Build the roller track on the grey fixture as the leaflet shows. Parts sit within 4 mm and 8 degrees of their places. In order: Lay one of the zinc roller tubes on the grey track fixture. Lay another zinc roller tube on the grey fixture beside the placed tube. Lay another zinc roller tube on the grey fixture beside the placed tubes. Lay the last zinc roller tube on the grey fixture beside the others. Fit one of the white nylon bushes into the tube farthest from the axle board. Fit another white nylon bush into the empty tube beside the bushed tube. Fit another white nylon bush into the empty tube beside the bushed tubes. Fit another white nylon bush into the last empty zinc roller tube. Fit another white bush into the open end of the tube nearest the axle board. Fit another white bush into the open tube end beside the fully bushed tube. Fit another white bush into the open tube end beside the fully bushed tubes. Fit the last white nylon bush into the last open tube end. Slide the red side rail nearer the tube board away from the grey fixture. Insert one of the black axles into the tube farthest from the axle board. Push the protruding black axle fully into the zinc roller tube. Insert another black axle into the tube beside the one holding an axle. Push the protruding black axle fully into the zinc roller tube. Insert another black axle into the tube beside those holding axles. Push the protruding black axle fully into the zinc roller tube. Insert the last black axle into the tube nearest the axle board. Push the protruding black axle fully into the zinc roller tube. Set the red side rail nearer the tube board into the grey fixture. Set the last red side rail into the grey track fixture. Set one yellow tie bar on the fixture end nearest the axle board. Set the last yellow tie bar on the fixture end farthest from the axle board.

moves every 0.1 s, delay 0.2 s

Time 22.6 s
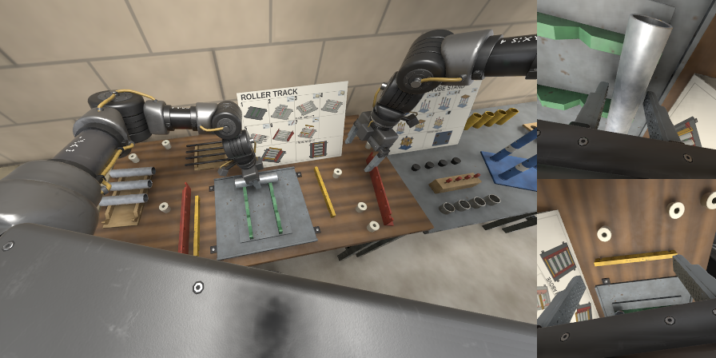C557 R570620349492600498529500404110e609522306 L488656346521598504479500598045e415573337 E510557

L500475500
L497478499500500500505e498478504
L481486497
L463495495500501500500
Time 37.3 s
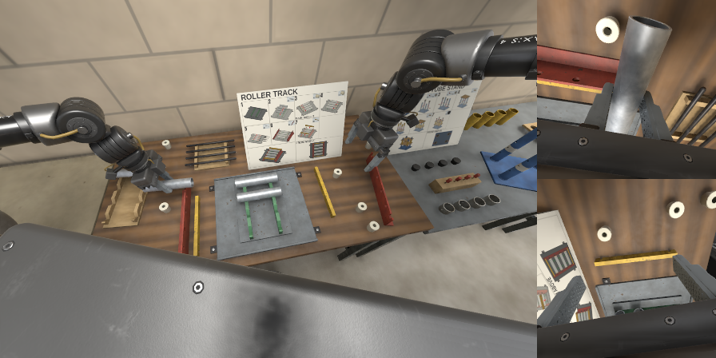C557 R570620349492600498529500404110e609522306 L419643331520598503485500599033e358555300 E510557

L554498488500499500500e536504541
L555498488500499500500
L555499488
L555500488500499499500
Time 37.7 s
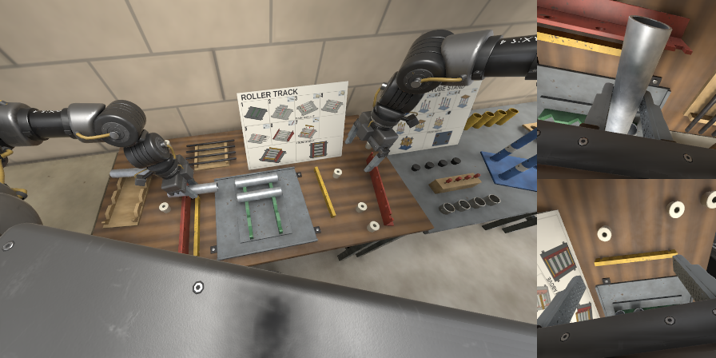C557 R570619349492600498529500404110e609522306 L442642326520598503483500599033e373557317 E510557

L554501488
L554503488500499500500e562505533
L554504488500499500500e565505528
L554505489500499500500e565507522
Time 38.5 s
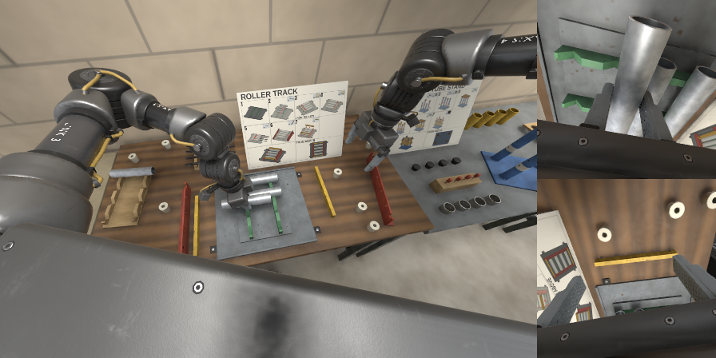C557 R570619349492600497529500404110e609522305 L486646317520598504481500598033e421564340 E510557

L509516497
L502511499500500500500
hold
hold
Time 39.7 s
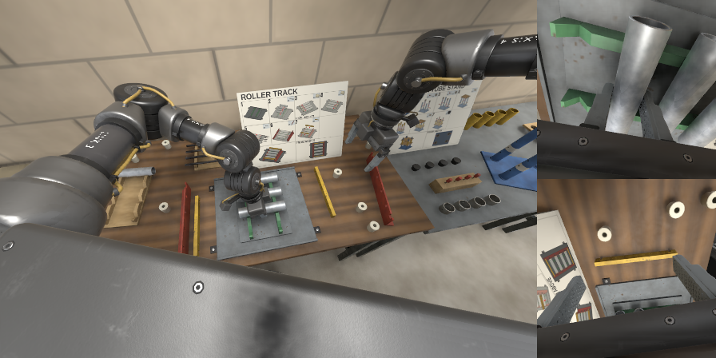C557 R570619349492600497529500404110e609522305 L494655316521598504479500598033e427572339 E510557

hold
L500498500
L500489500
L500479500
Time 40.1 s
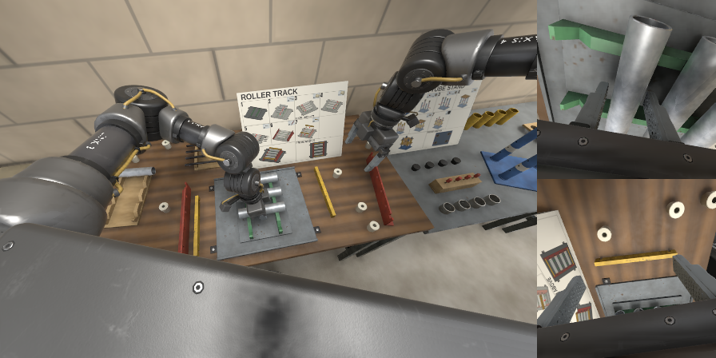C557 R570619349492600498529500404110e609522306 L494656316521598504479500598045e427572339 E510557

L500475500e507471505
L497477500500500501505e505466506
L484483505e485474503
L469490510e462486498
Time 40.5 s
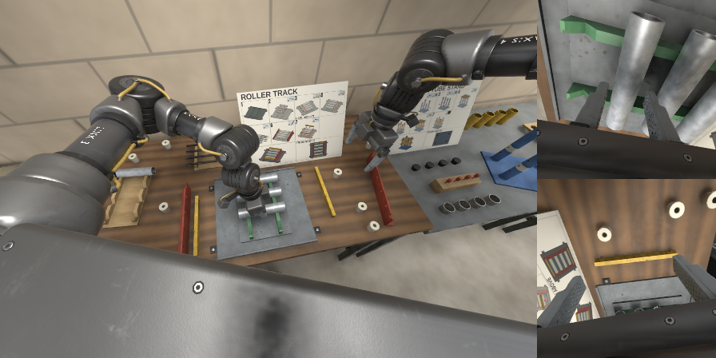C557 R570619349492600497529500404110e609522306 L494647316521598504479500598045e429561341 E510557

L455493515499501500500e443490492
L448493518
L445493518500502500500
L446494517
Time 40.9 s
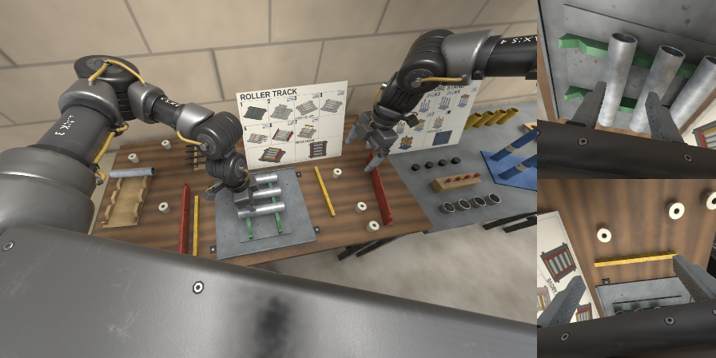C557 R570620349492600497529500404110e609522305 L480643320520598504480501598050e408556337 E510557

L447496518500501500500
L448497518500501500500
L446498519e449494465
L445499518500501500500e454492464
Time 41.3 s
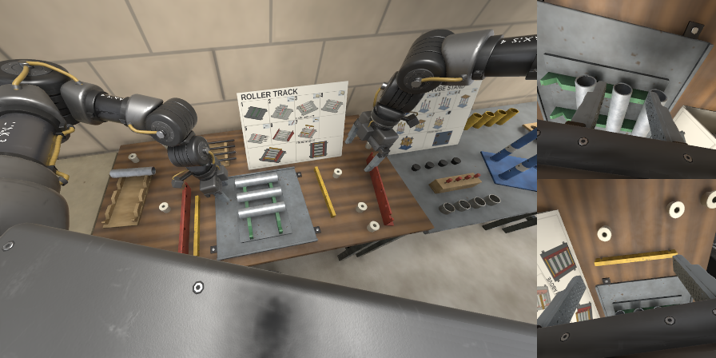C557 R570619349492600498529500404110e609522306 L457641328520598503482501598050e382554325 E510557

L446500518500501500500
L447500518500502500500
L446499519
L446500518501501501500
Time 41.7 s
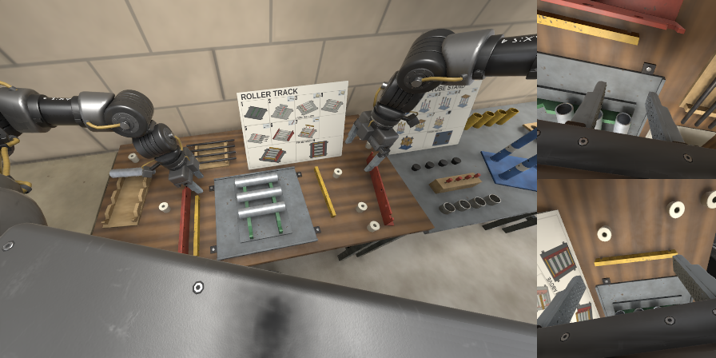C557 R570619349492600498529500404110e609522305 L435640335521598503483501599050e366552310 E510557

L446501518501501501500
L447501518
L446501518500501500500e488497483
L446502518e491496489
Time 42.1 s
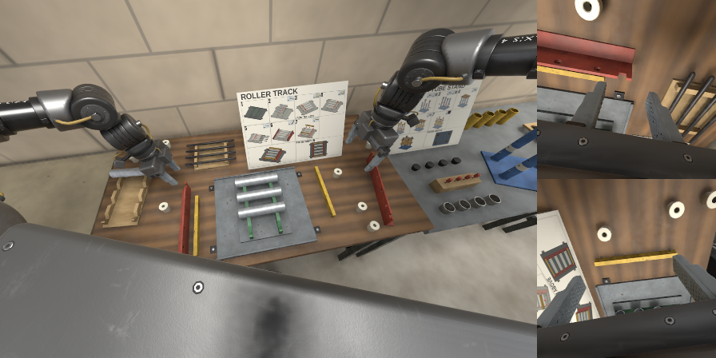C557 R570619349492600498529500404110e609522305 L412640342521598503485500599050e357551298 E510557

L446504519500501500500
L447505518500501501500
L447507518500502501500
L447509518
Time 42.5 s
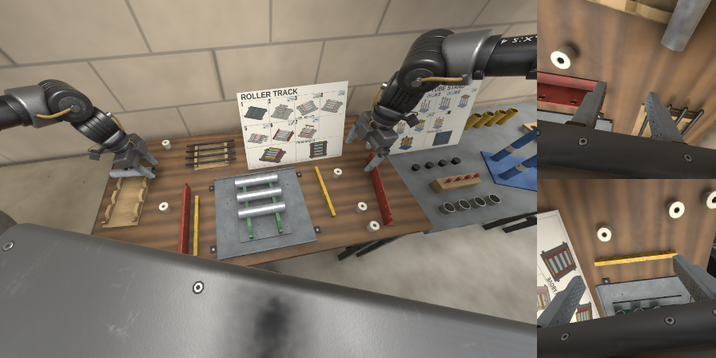C557 R570619349492600498529500404110e609522306 L389642349522598502487501599050e355551295 E510557

L450511517
L456512515501501501500
L470514511
L484515506
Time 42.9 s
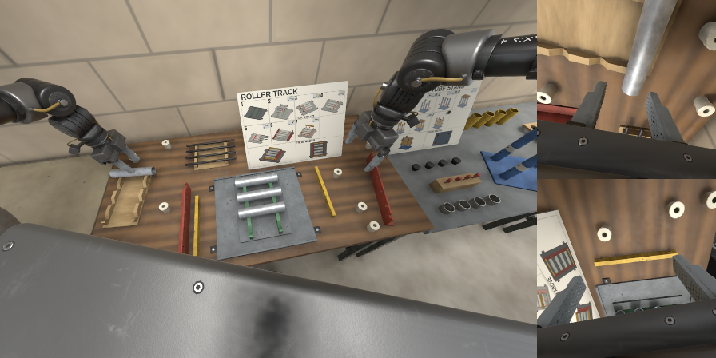C557 R570619349492600498529500404110e609522305 L368645356521598502489501599050e358553299 E510557

L495510502
hold
L500500500
L500500500500500500500
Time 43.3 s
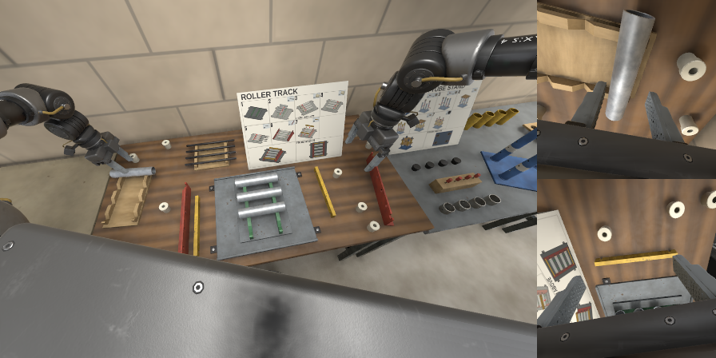C557 R570619349492600498529500404110e609522305 L361650358521598502490500599050e360555302 E510557

hold
hold
L502510497
L504520494
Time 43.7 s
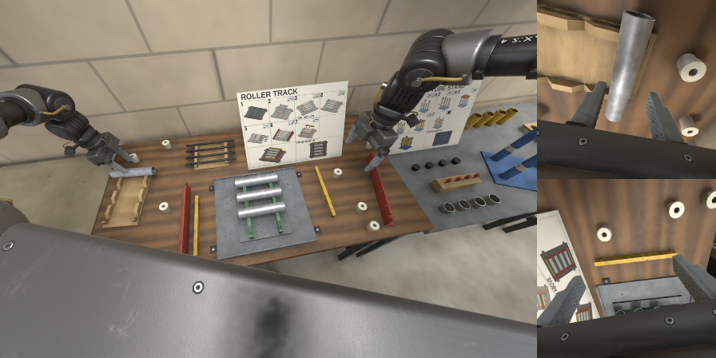C557 R570619349492600498529500404110e609522306 L361650358521598502490500599050e360555302 E510557

L503525495500499500500
L501523498e504507505
L500515500e504503504
Le501502502
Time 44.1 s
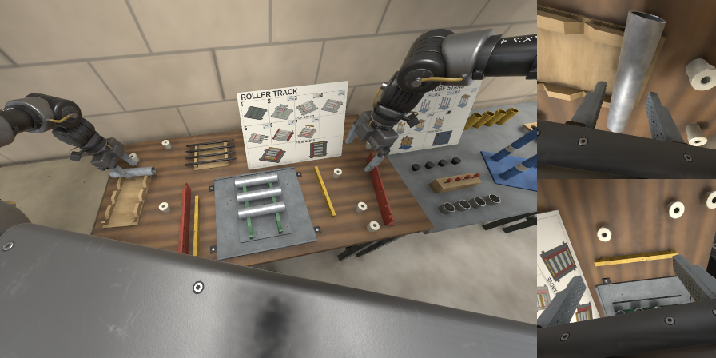C557 R570619349492600498529500404110e609522306 L362658357521598502489500599050e361559303 E510557

hold
hold
hold
L500500500500500500460
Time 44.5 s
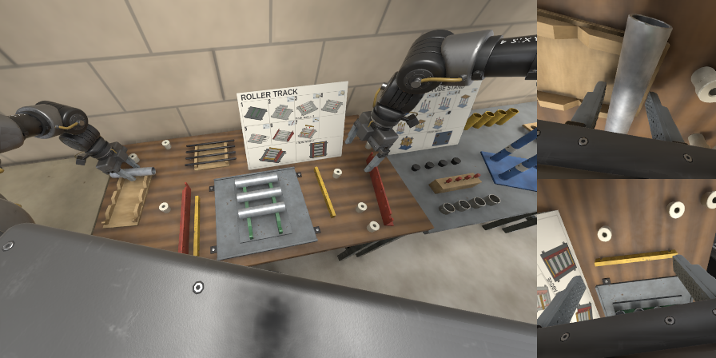C557 R570620349492600498529500404110e609523306 L362661357521598502489500599050e361560303 E510557

L500500500500500500460
L500500500500500500460
L500500500500500500460
hold
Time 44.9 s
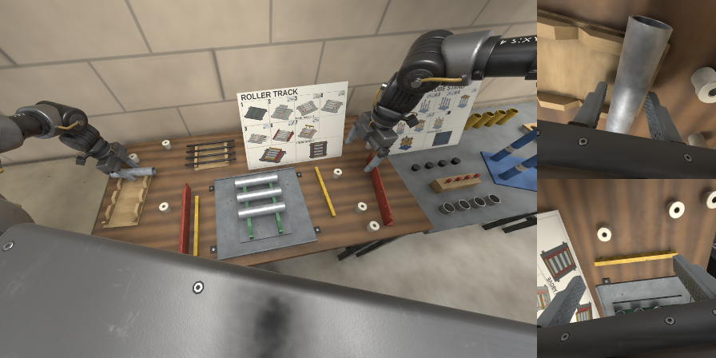C557 R570620349492600497529500404110e609522306 L362661357521598502489500599034e361560303 E510557

hold
L501491499
L502477499
L512468495
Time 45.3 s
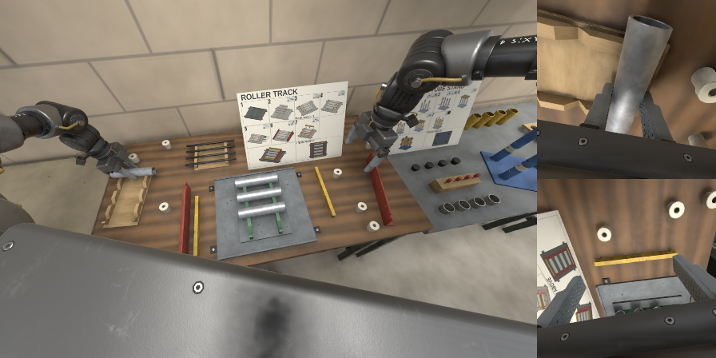C557 R570620349492600497529500404110e609522305 L362660356521598502489501599033e361559303 E510557

L527468488
L541474482
L548480479500499500500
L550486478
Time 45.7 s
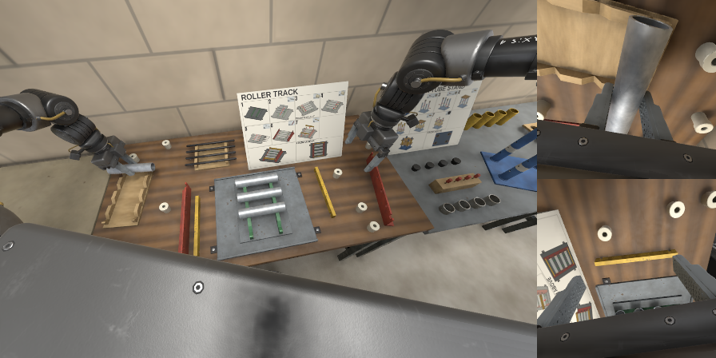C557 R570620349492600497529500404110e609522306 L372649353520598502489500599033e355554296 E510557

L551489478500499499500
Re500501500 L551491478e499497499
L552493478499499499500e503497505
L552494478e506499511
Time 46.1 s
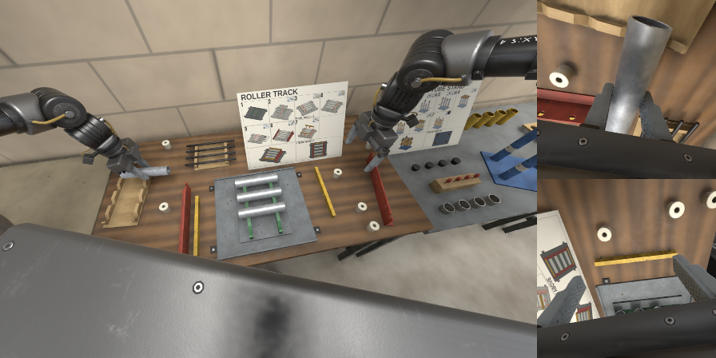C557 R570620349492600497529500404110e609522305 L393644344520598503487500599033e353552291 E510557

L552496477500499499500e508501515
L553498477e511501518
L552499477500499499500
L552498477
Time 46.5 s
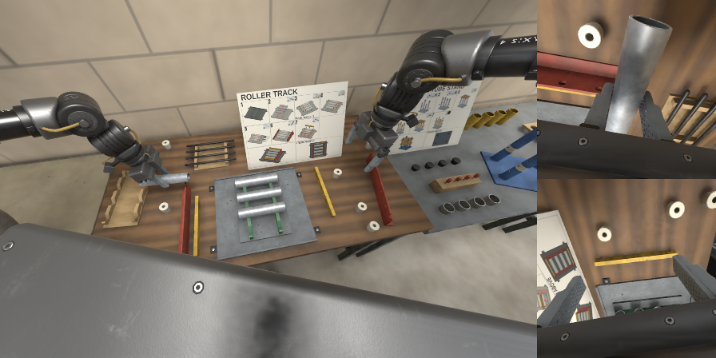C557 R570619349492600497529500404110e609522305 L415642335520598503485500599033e356552297 E510557

L552498477499499500500
L553499477
L552499478500499500500
L551499478e543503540
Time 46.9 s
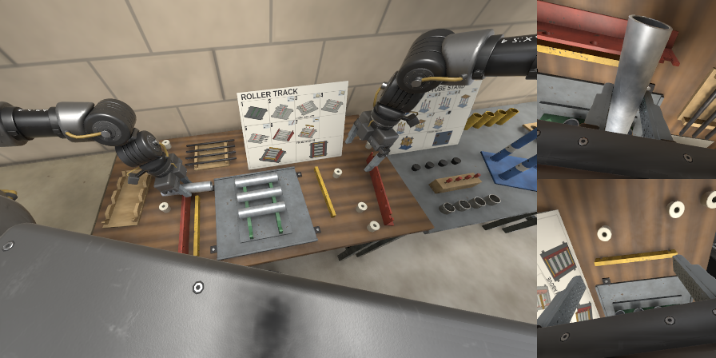C557 R570619349492600498529500404110e609522306 L436642326520598503484500599033e367554311 E510557

L551499477e550502541
L552500477500499499500e559504539
L552501477
L552502477499499500500
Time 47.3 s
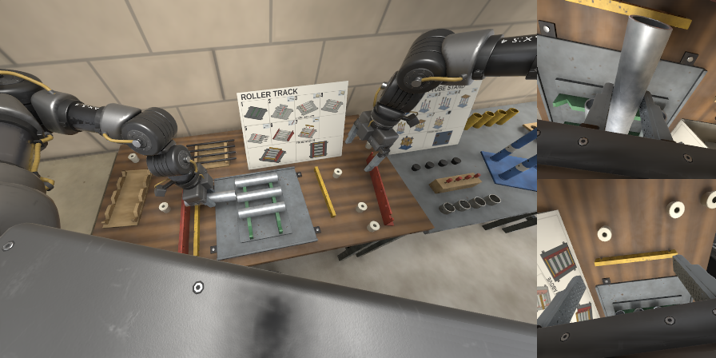C557 R570619349492600497529500404110e609522305 L458643317521598504482500598033e388556328 E510557

L552503477499499500500
L551505477500499500500
L551506477
L546508479500499500500e570506506
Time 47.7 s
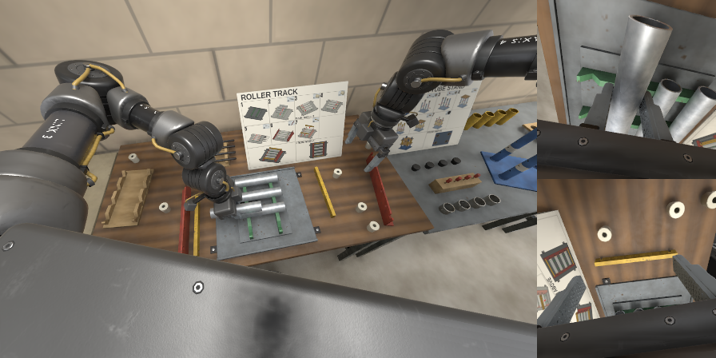C557 R570620349492600497529500404110e609523305 L480645308520598503481501598033e418560339 E510557

L539510483
L527513489
L513516494
L503514497
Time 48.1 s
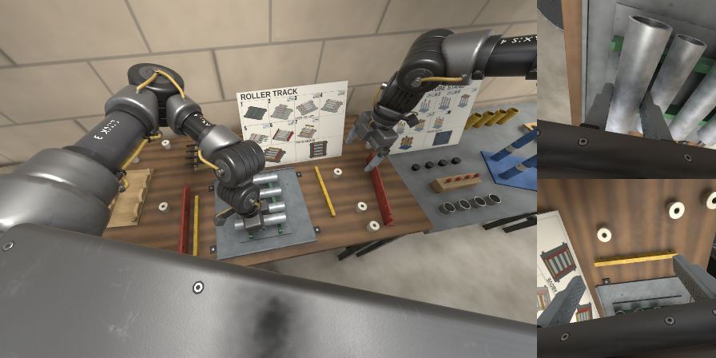C557 R570619349492600498529500404110e609522306 L496649301520598504480500598033e442564341 E510557

L500507499
hold
hold
hold
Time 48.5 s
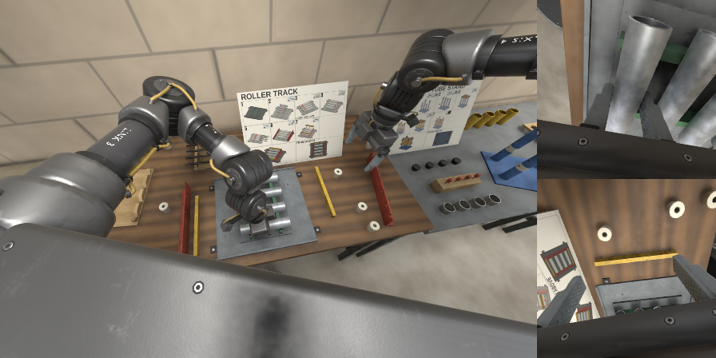C557 R570619349492600497529500404110e609522305 L498653300520598504480501598033e443568340 E510557

hold
L499501500500499500500
L498504500
L498506500500499499500
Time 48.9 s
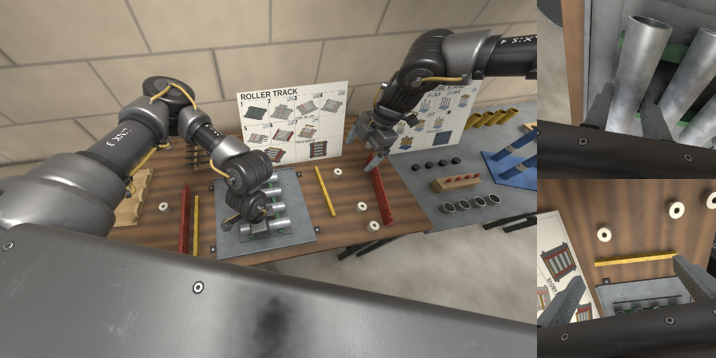C557 R570619349492600498529500404110e609522305 L497653301520598504480501598033e443568340 E510557

L499506500500500499512
hold
hold
hold
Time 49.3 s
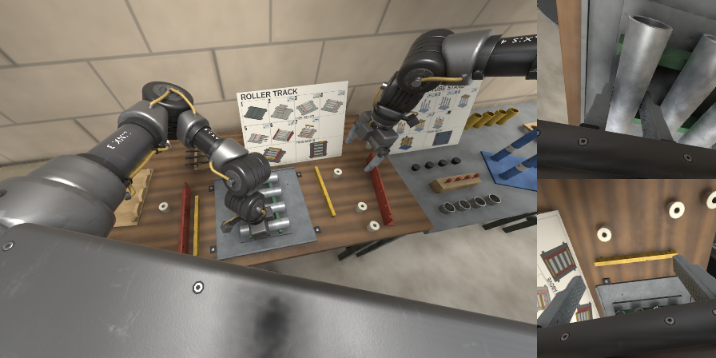C557 R570619349492600498529500404110e609522305 L497656301521598504479501598036e441571339 E510557

L500498499
L499489500
L499479500
L500475500e510468504
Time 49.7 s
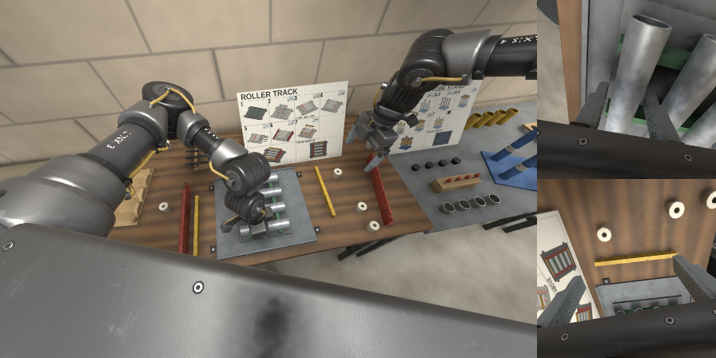C557 R570619349492600498529500404110e609522306 L497654301521598504479501598045e441569340 E510557

L498477501501500501503e512462505
L485480508502502505500e504462503
L469484516502504510500e490466504
L456488524503506512500
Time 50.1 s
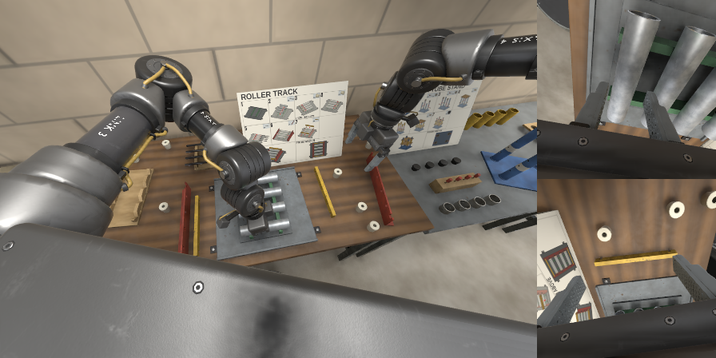C557 R570619349492600498529500404110e609522306 L494644302519598505480499598048e444555342 E510557

L449492528503506511500e467475501
L447496529502505510500e463474498
L447498530502504510500e457479497
L448499530502504510500e455488495
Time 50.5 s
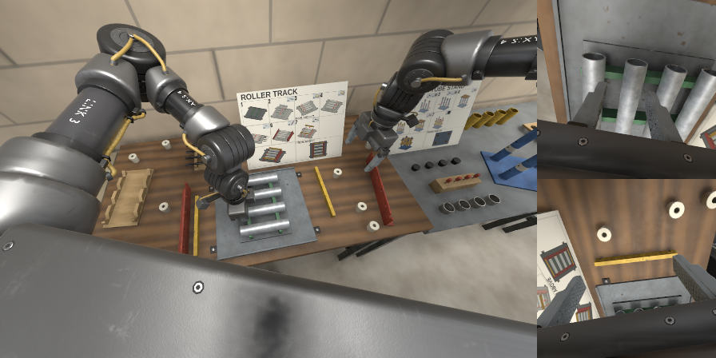C557 R570619349492600498529500404110e609523305 L475641312504600508489493599048e432544342 E510557

L448499530502505509500e456492492
L447501529502505510500e457496491
L447500529502504510500e459495490
L447499529502504509500e461496487
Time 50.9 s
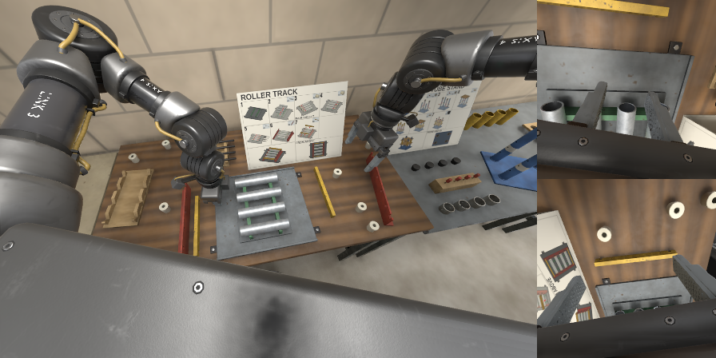C557 R570619349492600498529500404110e609522306 L453641324491599510497489599048e413540338 E510557

L448499529502504509500e463496486
L448500529501504509500e468496486
L449499529501504510500e471498487
L448499529501504510500e474499487
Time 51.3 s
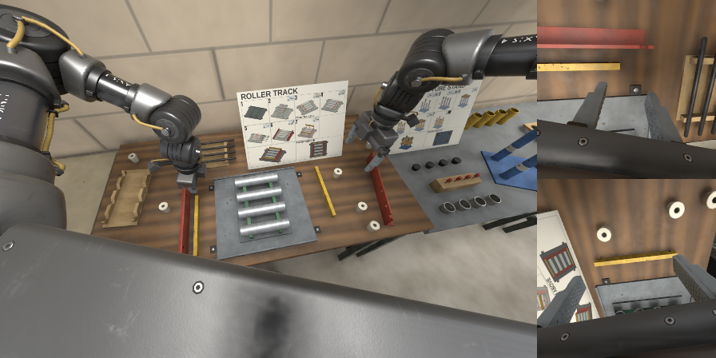C557 R570619349492600498529500404110e609522305 L430640336479597513504488599048e397538332 E510557

L449499529501504510500e478500488
L448499530502504509500e480499488
L448499529501504509500e480502488
L448499529501504510500e480506488
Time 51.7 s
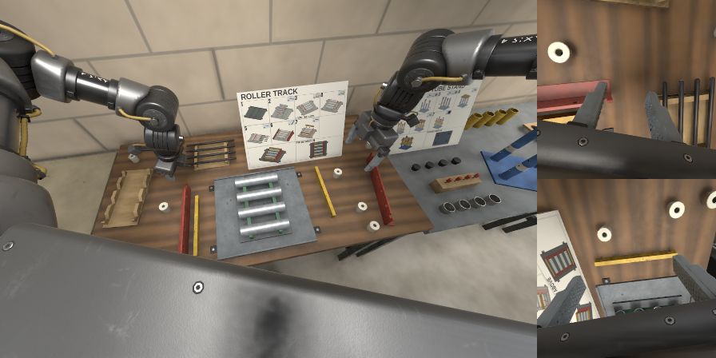C557 R570619349492600498529500404110e609522305 L408640348467593515511488599048e386538327 E510557

L449499529501504510500e484507490
L448499530501504510500e488505492
L448499530501504510500
L448499530500504510500
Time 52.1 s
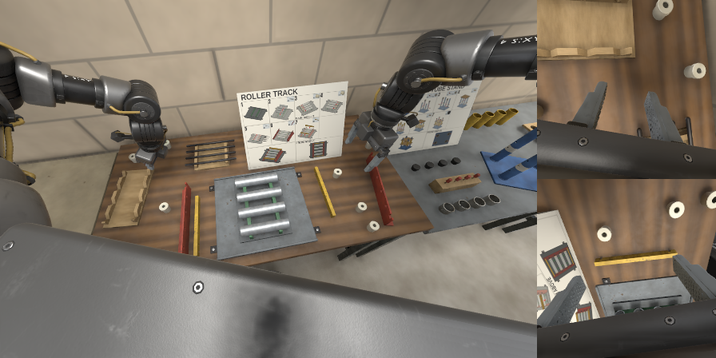C557 R570620349492600498529500404110e609523306 L387640360456588517518490598048e380540322 E510557

L450499530500504510500e492515495
L449501530500504511500e493521495
L449506529500504511500e495526497
L457514526500505512500e502529502
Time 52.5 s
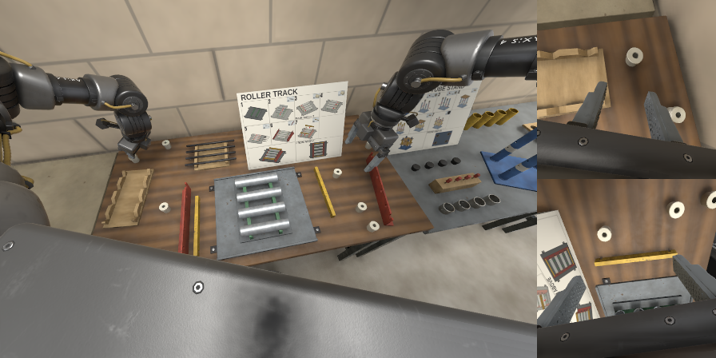C557 R570619349492600498529500404110e609523306 L364640372444581519525495597048e376546320 E510557

L465522520500505512500e507532504
L480524512500503509500e508530504
L492521506501502505500e508520504
L500513502
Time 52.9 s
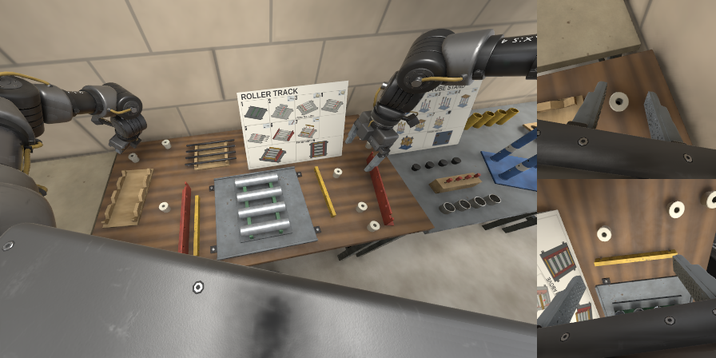C557 R570619349492600498529500404110e609522305 L349648379434572520530501595048e378558321 E510557

hold
hold
hold
hold
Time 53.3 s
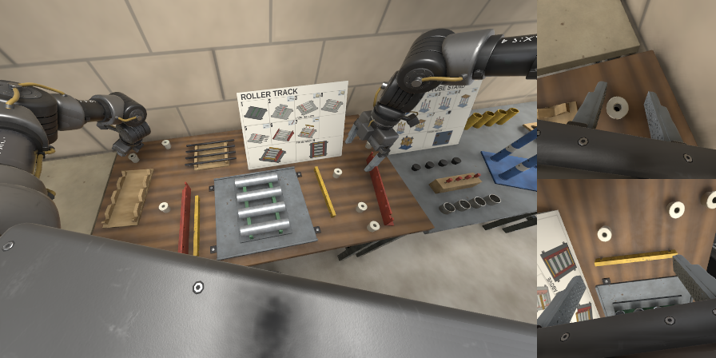C557 R570619349492600498529500404110e609522306 L348650380433571522531500595048e379560322 E510557

L502509497
L503517493
L503521494
L501519498
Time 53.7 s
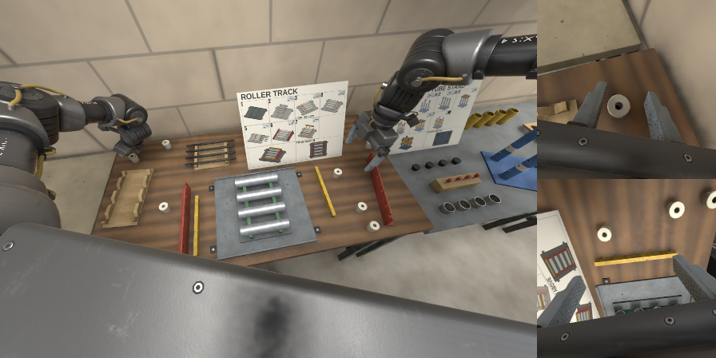C557 R570619349492600498529500404110e609522305 L349654379433571522531500595048e380562322 E510557

L500512500
hold
L501500500
L501500499500500500460
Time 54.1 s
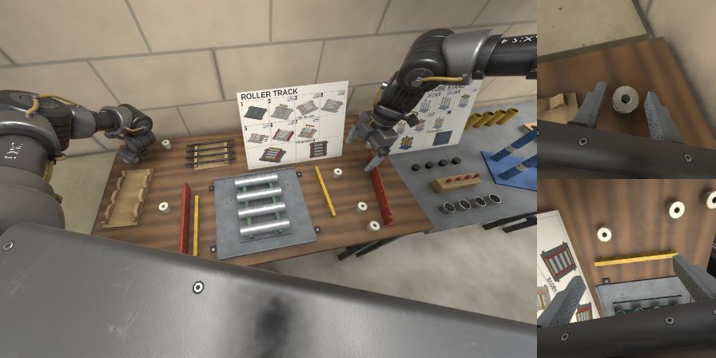C557 R570619349492600497529500404110e609522305 L349659378433571522532500595048e381565322 E510557

L500500500500500500460
L500500500500500500460
L500500500500500500466
R498501498500500500460 L501497500
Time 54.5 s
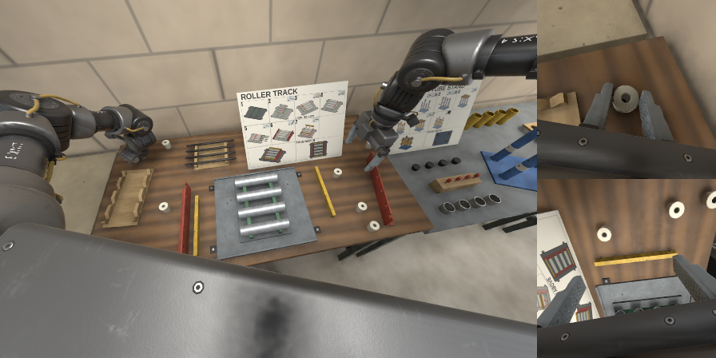C557 R570619349492600498529500404110e609522306 L349659378433571522531500595031e381565323 E510557

R486507488500501499460 L503485499500500498500
R473513477500502499460 L508472497501499496500
R464518468500502498460e489506508 L521470492501498490500
R461519465501502498460e483507511 L534476486501497485500
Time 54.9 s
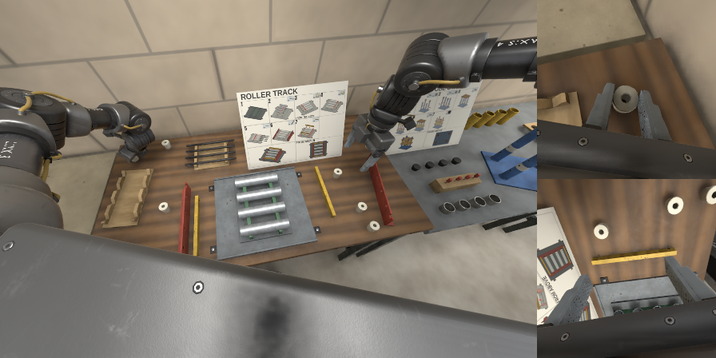C557 R565622344493600497528500404077e608524306 L351654378435572522531499595031e378561321 E510557

R459520464501502498460 L541482482501497482500
R459521465500502499468 L543486480501496480500
R460521465500502498500 L544489478501496480500
R460521465 L545492476501496480500e485490484
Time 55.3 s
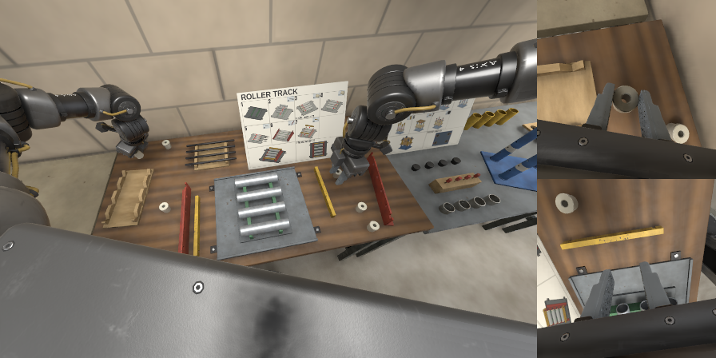C557 R548631330495600499525500403020e600528312 L367645372453585522526489596031e370554315 E510557

R459520465500502498500 L545494473500496481500
R459520464500502498500 L546496469499496480500
R461521466501502498500e453518513 L546498467499496480500
R465523469e454520509 L547500465499496480500
